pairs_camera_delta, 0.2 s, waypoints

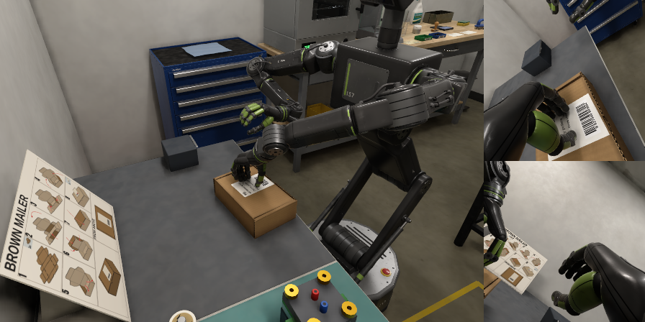R 23 -119 1117, -77 63 -15, -33 -58 -74, 30, tips 15 25 124, 21 69 126, 4 69 125, -13 70 122, -27 72 109. L 34 59 990, 1 83 55, 62 43 -66, 33, tips 15 -24 124, 20 -72 125, 4 -72 125, -12 -73 122, -28 -75 109. Base. Camera 687, -3 -83 -56

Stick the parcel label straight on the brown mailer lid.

R: position x=-1 y=+0 z=+0 rotation rx=+0.0 ry=+0.1 rz=+0.1 grip=+1 thumb thumb_x=-1 thumb_y=+1 thumb_z=+0 index index_x=+0 index_y=-1 index_z=+0 middle middle_x=+0 middle_y=+0 middle_z=+0 ring ring_x=+0 ring_y=-1 ring_z=+0 little little_x=+0 little_y=-1 little_z=+0 | L: position x=+24 y=+0 z=+17 rotation rx=-0.1 ry=-0.8 rz=-0.9 grip=+5 thumb thumb_x=+1 thumb_y=+5 thumb_z=+1 index index_x=+1 index_y=+0 index_z=+1 middle middle_x=+0 middle_y=+0 middle_z=+0 ring ring_x=+0 ring_y=-1 ring_z=+0 little little_x=+0 little_y=-1 little_z=+0 | base forward=+0 left=+0 turn_left=+0.0
